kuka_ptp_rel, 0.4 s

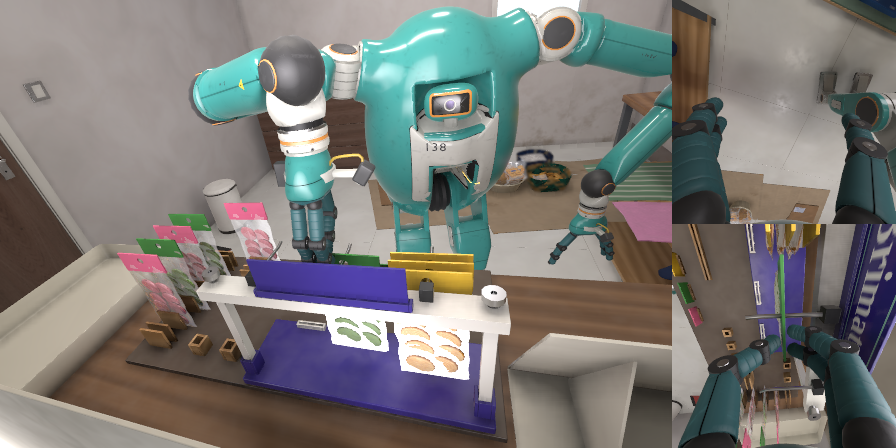R joints 86 68 -60 92 89 -96 58, 520 -289 1021, 8 -4 -100, 96 -26 9, 6, tips 0 -12 145, 12 12 146, -12 11 146. L joints 26 75 -92 116 -161 42 -7, 117 364 589, 0 0 -100, -1 -100 0, 126, tips 0 75 145, 12 -74 147, -12 -74 147. Torso joints 474. Base. Camera 909 -218 1298, -85 -10 -52, -1 98 -18

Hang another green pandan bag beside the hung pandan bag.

R: PTP_REL {A1 0.11, A2 0.06, A3 0.08, A4 0.07, A5 0.10, A6 -0.16, A7 0.04}
R: GRIP(11.0)
R: SET_thumb({thumb_x 0.0, thumb_y -1.4, thumb_z 0.0})
R: SET_index({index_x 0.0, index_y 0.9, index_z 0.0})
